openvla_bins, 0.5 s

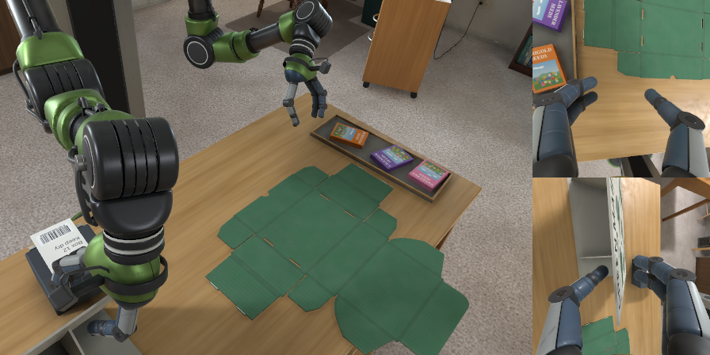R -223 159 525, -62 55 55, -63 -78 7, 35, tips 0 -27 146, 12 25 146, -12 25 146. L 102 -156 1082, 17 94 31, -71 33 -62, 66, tips 0 42 146, 12 -41 146, -12 -41 146. Base. Camera 746, 9 -72 -68

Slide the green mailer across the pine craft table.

144 113 98 128 128 128 73 128 128 128 128 128 128 128 128 128 128 128 128 128 128 128 133 128 128 128 128 128 128 128 128 128 128 128 128
